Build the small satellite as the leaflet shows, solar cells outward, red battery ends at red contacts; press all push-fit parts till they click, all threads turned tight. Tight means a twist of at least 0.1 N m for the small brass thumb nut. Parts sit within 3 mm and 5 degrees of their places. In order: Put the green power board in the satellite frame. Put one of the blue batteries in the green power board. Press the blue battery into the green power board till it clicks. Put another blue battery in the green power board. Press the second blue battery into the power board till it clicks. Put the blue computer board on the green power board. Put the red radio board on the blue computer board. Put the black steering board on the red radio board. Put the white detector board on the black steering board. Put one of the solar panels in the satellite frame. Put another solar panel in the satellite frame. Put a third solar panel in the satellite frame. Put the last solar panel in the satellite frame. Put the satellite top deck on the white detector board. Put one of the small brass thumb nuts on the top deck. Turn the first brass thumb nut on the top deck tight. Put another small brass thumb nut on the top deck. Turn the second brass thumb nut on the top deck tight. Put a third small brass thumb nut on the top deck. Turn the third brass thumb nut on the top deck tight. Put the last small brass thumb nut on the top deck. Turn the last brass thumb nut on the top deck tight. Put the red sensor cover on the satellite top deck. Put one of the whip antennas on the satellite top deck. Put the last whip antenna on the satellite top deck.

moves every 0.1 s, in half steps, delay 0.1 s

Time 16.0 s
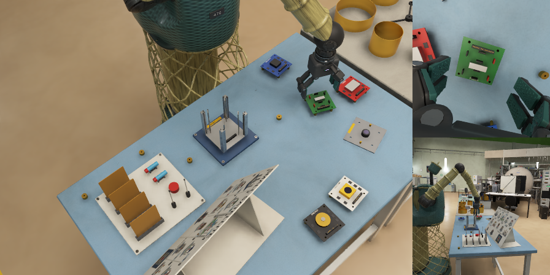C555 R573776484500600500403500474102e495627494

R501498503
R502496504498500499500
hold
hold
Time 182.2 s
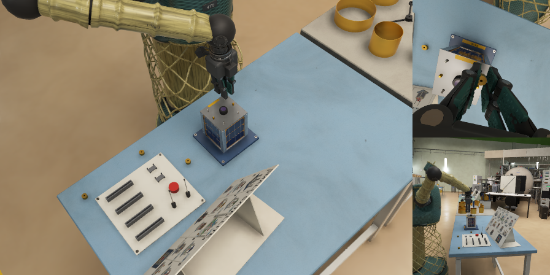C555 R495747463500600501574499567013e381650463

hold
hold
hold
hold
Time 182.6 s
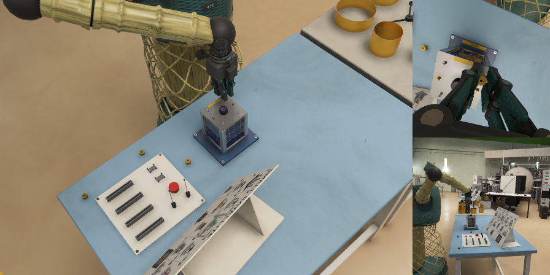C555 R495749464500600500574500567013e381651463

R503502499
R502502501
R502506501
R500510500
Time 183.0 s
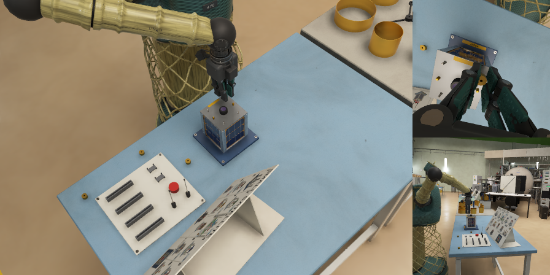C555 R495750464500600500574500567013e382651463

R500512500
R500510500
R502510501
R501510503
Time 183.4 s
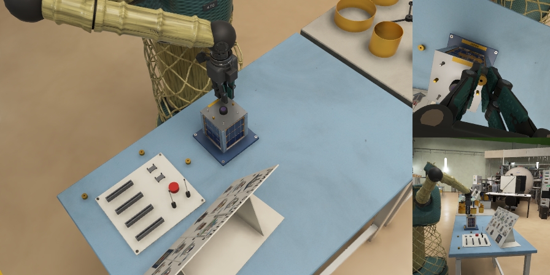C555 R495752464500600500574500568013e382652462

R501508503
hold
hold
R501502503500544500500
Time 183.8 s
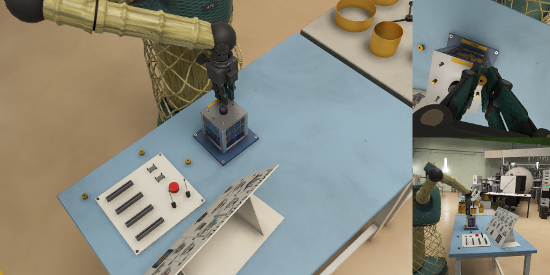C555 R495753463500600500574500567013e383652462

R501502503500590500500e513472513
R501504503500606500500
R501504503500608500500
R501504503500610500500e522456525
